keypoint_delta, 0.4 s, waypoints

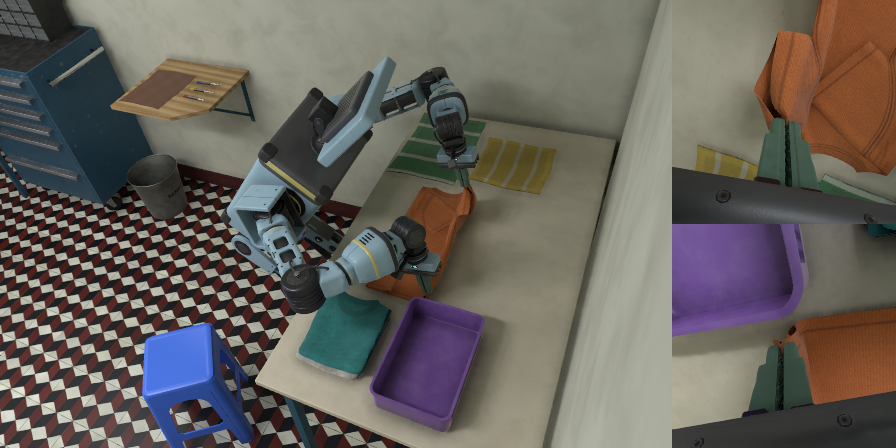R 86 1265 976, 19 97 -15, -87 24 43, 3. L 240 1175 1300, 22 97 -11, -87 24 43, 2. Base. Camera 2118, -10 70 70, 99 13 0

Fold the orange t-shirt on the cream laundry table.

R484511508512494494520494490 L470522518514496492506496496 B500500500
